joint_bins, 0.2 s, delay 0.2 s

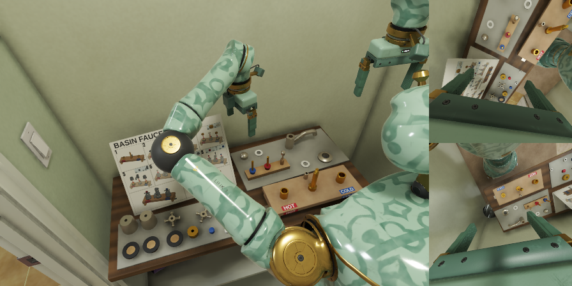R joints 148 29 -88 95 -97 140 -150, 360 -117 1279, 0 0 -100, 15 99 0, 110. L joints 129 40 -94 91 -115 131 -69, 496 215 1158, 0 -1 -100, -96 -27 0, 110. Torso joints 281. Base. Camera -97 381 1675, 71 -9 -70, -23 -97 -10

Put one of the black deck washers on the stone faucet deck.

121 128 121 118 121 123 145 162 126 155 122 146 124 123 120 255 128 128 128 128
